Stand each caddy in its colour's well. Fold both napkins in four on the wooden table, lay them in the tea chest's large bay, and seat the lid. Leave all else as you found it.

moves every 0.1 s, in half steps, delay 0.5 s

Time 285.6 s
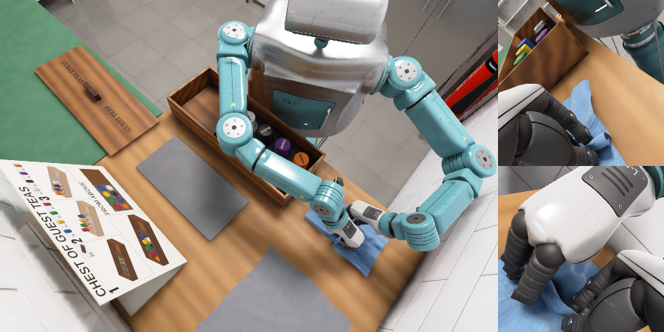C565 R573708292500600500576500435000t517536624i521550625m505550624e494657348 L585708307500600499576500435000t513463626i521449625m503450626e653667334

hold
hold
hold
hold
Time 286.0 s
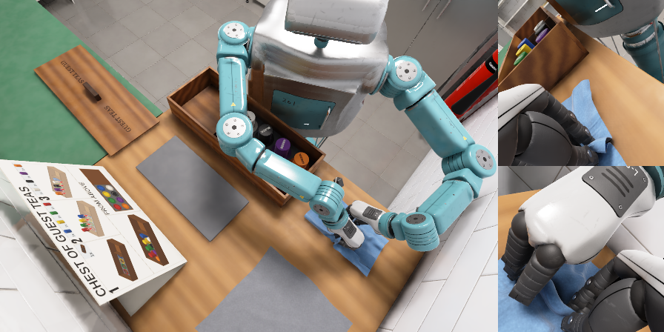C565 R573708292501600500576499435000t517536624i522551626m508550624e494657348 L584708307500600499576500435000t513462626i521449625m503450626e653667334

R499498498501500502500 L504498500
R500486500 L504488500
R500470500 L502472499502498499500
R498454501i496473485 L500456500
R497444499 L500444500
R497436499 L501436502
R496430502501500502500 L501432502
R497428503e502446504 L500430504502502499500
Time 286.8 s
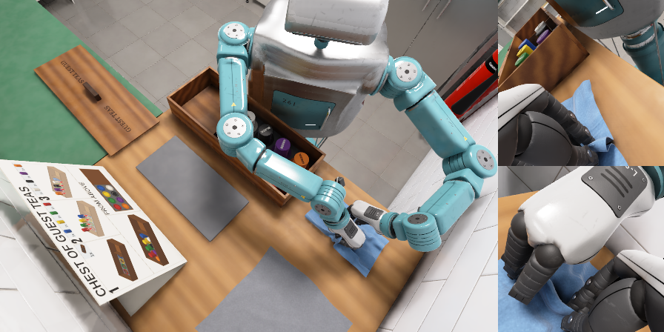C565 R573705292500600500576500435000t517537624i522551626m508550624e495656348 L585705307500600500576500435000t513462626i521449625m503450626e653666334

R498432505500502500500e496436506 L500432504
R497440508 L499438507500502500500
R491454515500502500500 L495452513500502500500
R486462524500502500500 L492462521500502500500
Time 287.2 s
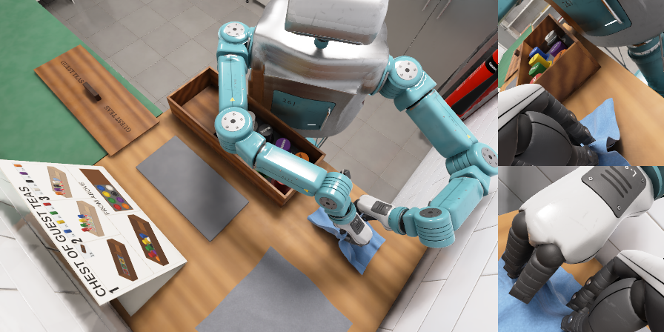C565 R573691292500600500576501435000t517537624i522551626m508550624e494649347 L585692307500600500576500436000t513462626i521449625m503450626e652662332

R481470541 L484470542500502500500
R475476557500502500500e447468508 L477476558500502500500e508488503
R471486563e444466512 L475486563e509490505
R473496562501502502500 L475494563
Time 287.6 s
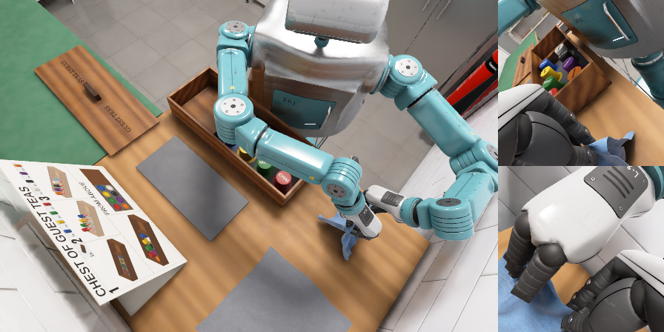C565 R572678294500600500575500434000t517537624i522551626m508550624e493639348 L584679308500600500575500434000t513462626i521449625m503450626e650657331

R475500561 L476498561
R476502561 L478502560
R476504559 L478504560
R476506559 L478504560
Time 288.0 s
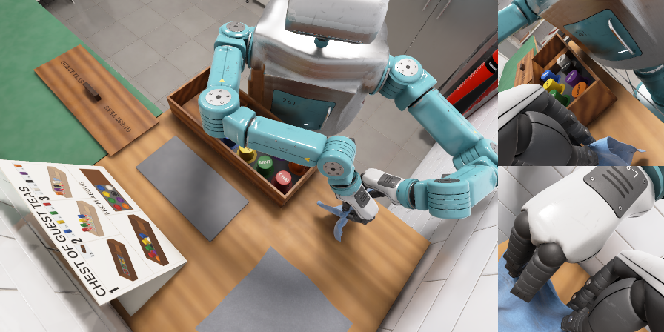C565 R567673305500600500574500433000t517537624i522551626m508550624e483632350 L580673319501600500574499433000t513462626i521449625m503450626e651654331

R480506553 L482504554
R483506545 L484506544
R488504532 L489506533
R492504521 L493506523
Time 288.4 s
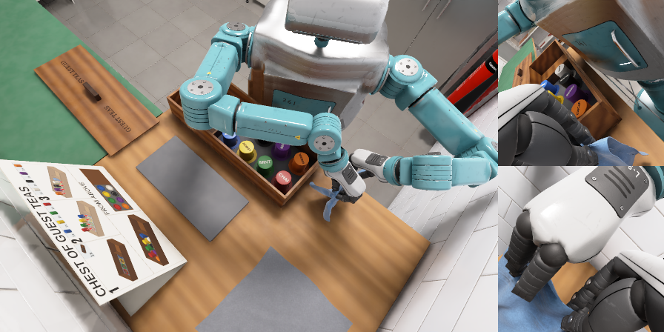C565 R562673318499600499574500433000t517537624i522551626m508550624e474630353 L575673332501600500574499433000t513462626i521449625m503450626e652654331

R494504511 L497504512
hold
hold
hold
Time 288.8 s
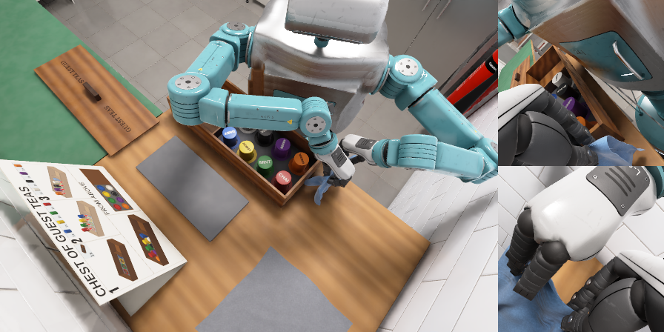C565 R559674327499600500574500433000t517537624i522551626m508550624e468629354 L572674341501600500574499433000t513462626i521449625m503450627e651655331

hold
hold
hold
hold
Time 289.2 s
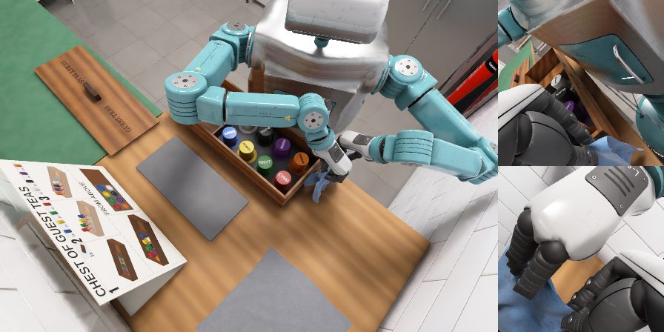C565 R558674329499600500574501433000t517537624i522551626m508550624e468629355 L571674343500600500574500433000t513462626i521449625m503450627e651655331

hold
hold
hold
hold
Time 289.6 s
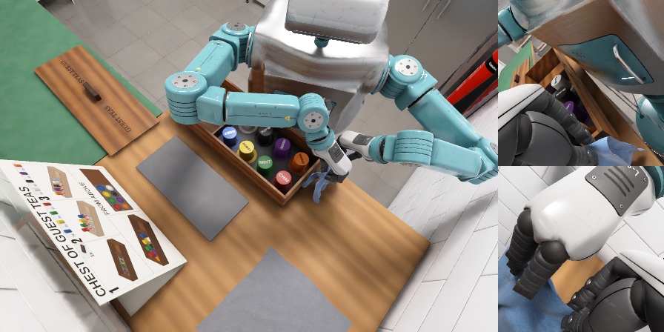C565 R558674329499600500574501433000t517537624i522551626m508550624e468629355 L571674343500600500574500433000t513462626i521449625m503450627e651655331

hold
R503506497 L502506499
R505514496 L503514497501502502500
R508522492503500501500 L506522493
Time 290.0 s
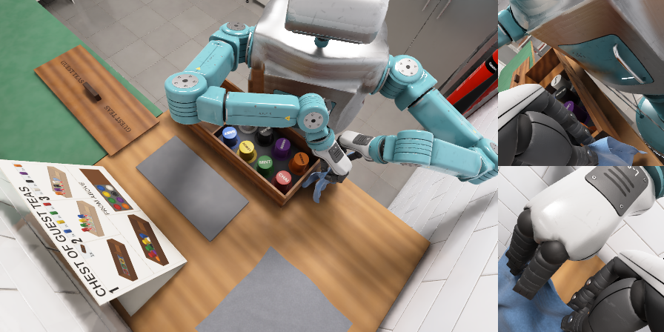C565 R558674329499600500574501433000t517537624i522551626m508550624e468629355 L571674343500600500574500433000t513462626i521449625m503450627e651655331

R513526490e515508494 L510526489503500503500e519508513
R520528485503500503500 L517528484504500505500
R523526479504500505500 L522526480505500507500
R526526475507498506500 L526526475505500507500
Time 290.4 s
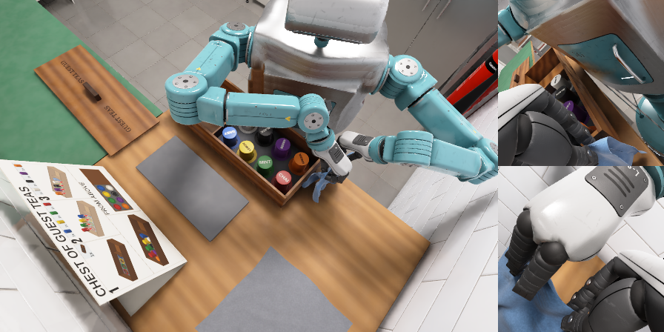C565 R559675329499600500574501433000t517537624i522551626m508550624e468630354 L571676342500600500574500433000t513462626i521449625m503450627e651656331

R526526475507498506500 L528524475505500507500
R527526477505500507500 L529524476505500507500
R525526478505500507500 L527526477506500504500
R525528478504500505500 L525528478504500505500
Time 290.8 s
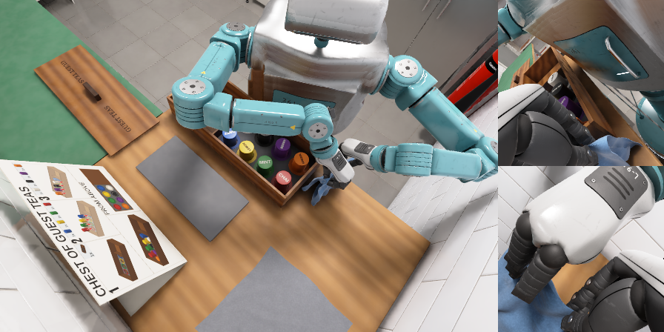C565 R562681326497600503574504433000t517537624i522551626m508550624e473632352 L574681339497600503574505432000t513462626i521449625m503450626e656658335

R523530477504500505500 L522530480504500505500
R523530479504500505500 L523530479504500505500
R523530479504500505500 L523530479504500505500
R523530479 L523530479504500505500
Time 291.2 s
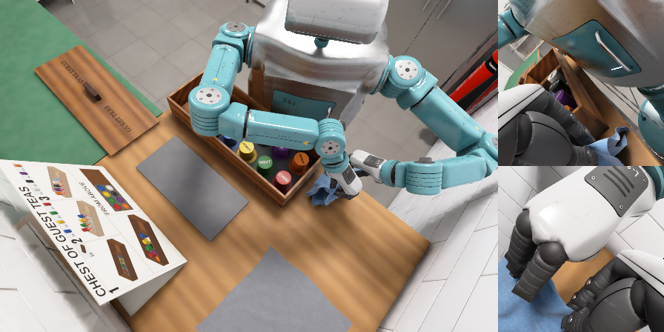C565 R568686321492599508574511433000t517537624i522551626m508550624e482635350 L580686334492599508573511433000t513462626i521449625m503450626e661661340

R523528479502500505500 L523528479504500505500
R523528479504500505500 L523528479504500505500
R523528479504500505500e544532500 L525528478504500505500
R523528477504500505500e546532501 L525528478504500505500
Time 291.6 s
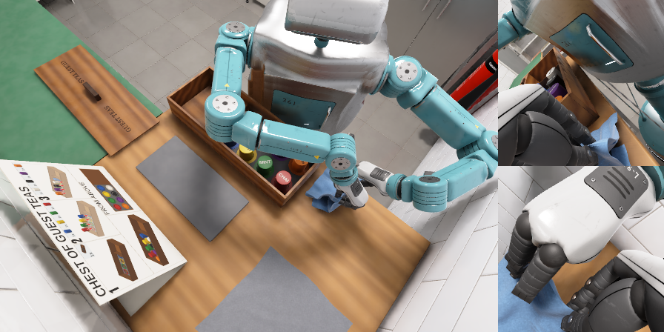C565 R573693316488599511573516434000t517537624i522551626m508550624e490639348 L585693330488599511573516433000t513462626i521449625m503450626e664663343

R523528479504500505500 L523528479504500505500
R522524480502500505500 L522524481503500503500
R517518484502500504500 L517518484503498503500
R510512489 L512512488
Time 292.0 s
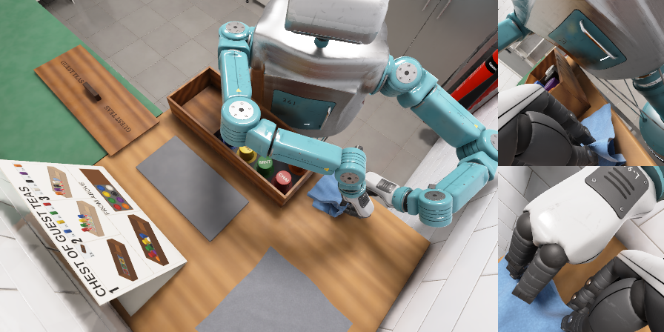C565 R577699312485598514573521434000t517537624i522551626m508550624e500644348 L590699325485598514572521434000t513462626i521449625m503450626e665665345

R505510491501502502500 L509510492501500502500
R502504495
R501500497500500500500
hold
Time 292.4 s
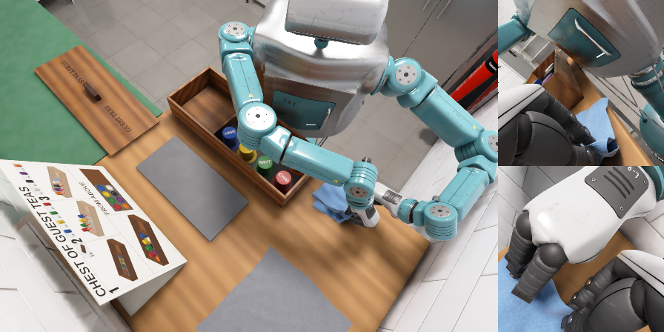C565 R582704308482597517572525435000t517537624i522551626m508550624e509648349 L594704321482597517571525435000t513462626i521449625m503450626e665667346

hold
R495502493497498499500 L495500493498498496500
R488502488496498495500 L488500488496498495500
R485502485495498493500 L485500487495498493500e490494487
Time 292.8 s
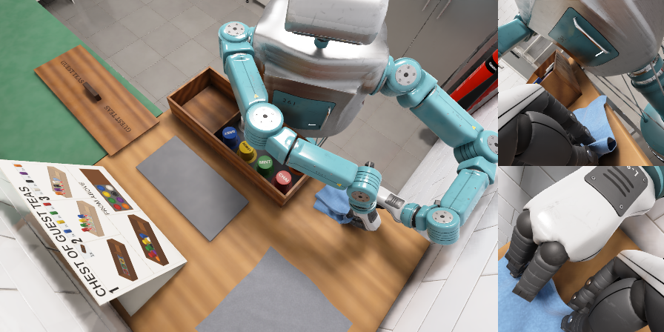C565 R583705307481597518571526435000t517537624i522551626m508550624e512649350 L595705320481596518571526435000t513462626i521449625m503450627e665667346

R487500486496498495500 L488500488496496495500
R494500492 L494500492
L498500496499498498500
hold
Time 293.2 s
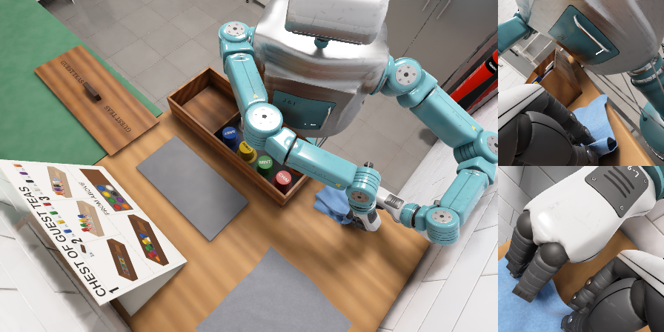C565 R582705305482597516572524435000t517537624i522551626m508550624e510650350 L594705319482597516572524435000t513462626i521449625m503450627e664667345

hold
Rt503539479
Rt502531486i497480490m497492496 Lt506465483i498519490m502511493
Rt499515495i499494497m496499499 Lt503484494i500505497m501502497
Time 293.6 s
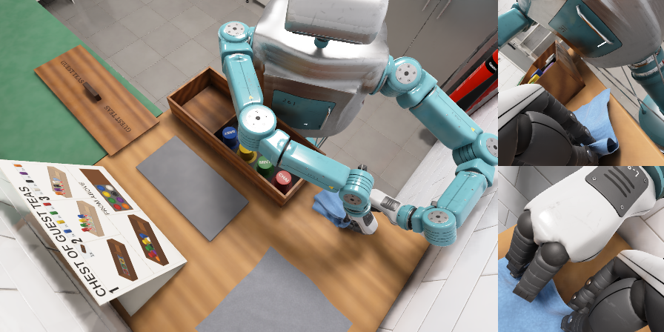C565 R580705303484598514573521435000t517537624i522551626m508550624e508650349 L593705317485598514574521436000t513462626i521449625m503450627e663667343

Rt498503500i499504500m497505501 Lt502498499i500496500m501495499
Rt498501500i499505500m498506501 Lt502500499i499495500m501495499
Ri499505500m499505501 Lt502501499i499496500m501496499
Ri500503499 Li500497500
Ri500501500m499500500 Li500499500m500499500
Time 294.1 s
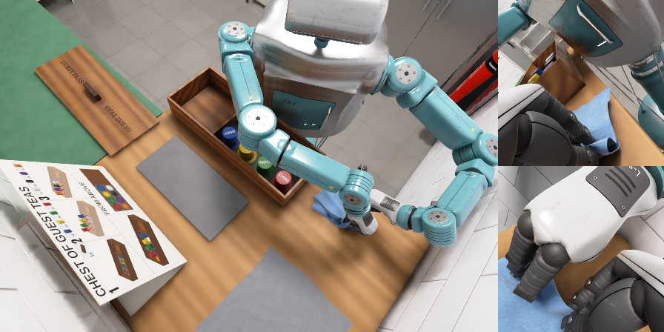C565 R580705303484598514573521435000t517537625i522551626m506551624e508650349 L593705317485598514574521436000t513462625i522449625m503449626e663667343

Rt500497500i500502500m500501500 Lt500503500i500497500m500497500
Rt500496500i500503500m500502500 Lt500504500
Rt500497500i500502500 L500500500500502500500i500497500m500497500
Rt500495500i500505500m500505500 Lt500505500i500496500m500496500
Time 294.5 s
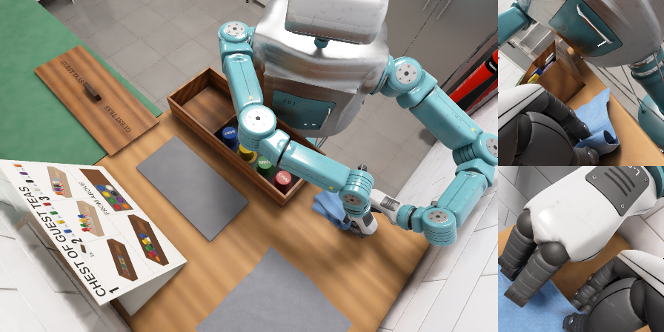C565 R580705303484598514573521435004t515538625i521557625m504557626e508650349 L593705317485598514574521436004t515462624i521444625m504443625e663667343

Rt500498500i500502500m500502500 Lt500503500
R501500502499500498500t500495500i500504500m500505500 Lt500504500i500496500m500496500
Rt500497500 L499502503
hold
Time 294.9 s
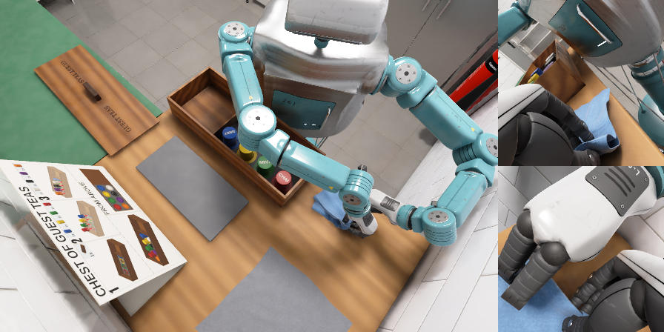C565 R580705303484598514573521435009t515535624i521559625m504559626e508650349 L593705317485598514574521435010t515466624i521441625m504441625e663667343

L500500500
hold
hold
hold
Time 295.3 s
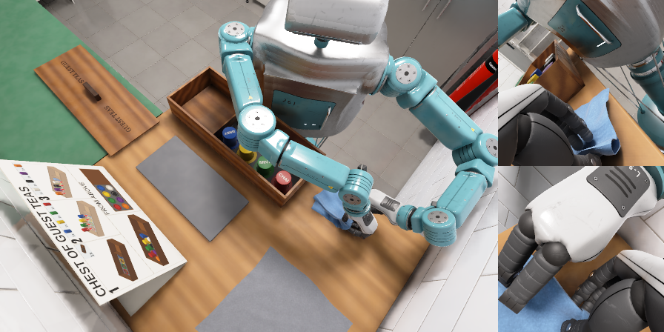C565 R580705303485598514573520435018t515530624i521563625m504564625e507650349 L593705317485598514573521435018t515470624i521436625m504436625e663667343

R501488497498498496500t500499500i500501500 L502490499497500499500t500501500i500499500m500499500
R501476497495498493500t500498500i500502500m500502500 L504480498494500496500t500503500i500497500m500498500
R497462497492500491500t500497500i500503500 L505466498492498491500i500498500m500498500
R489454496488504488500 L505458498488498488500t500503500i500497500m500497500
R477454497485510487500t500497500i500503500m500503500 L505454498487494486500t500503500
R470458500487516486500 L506456499487490486500i500497500m500497500
